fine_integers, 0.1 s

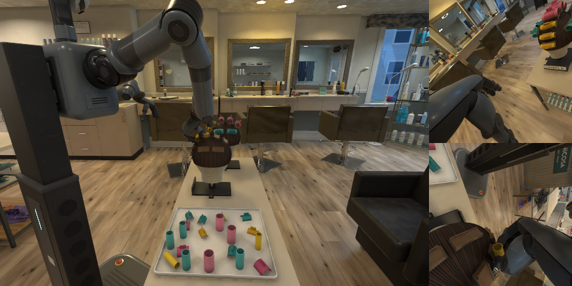R 401 -293 290, 73 9 -68, -47 78 -40, 13, tips 15 32 123, 25 61 124, 6 61 125, -14 43 56. L 505 131 332, 0 0 -100, -100 0 0, 96, tips 17 13 122, 29 -106 123, 6 -107 125, -18 -107 121. Base. Camera -382 -856 568, 82 49 -30, 51 -86 -1
40078,-29300,28995,-8059,21861,-2299,1272,1457,3171,12252,2479,6101,12389,560,6085,12456,-1357,4295,5629,50451,13121,33220,22207,-22204,56,9600,1686,1264,12196,2906,-10597,12349,560,-10689,12459,-1799,-10703,12099,0,0,0

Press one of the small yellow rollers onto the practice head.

40081,-29299,29074,-8095,21916,-2226,0,2098,6326,10870,2377,4579,11785,560,4133,11472,-1341,4251,5666,50647,12760,33189,22215,-22218,3,9600,1683,1260,12197,2905,-10594,12350,560,-10686,12460,-1800,-10704,12098,12,0,-13
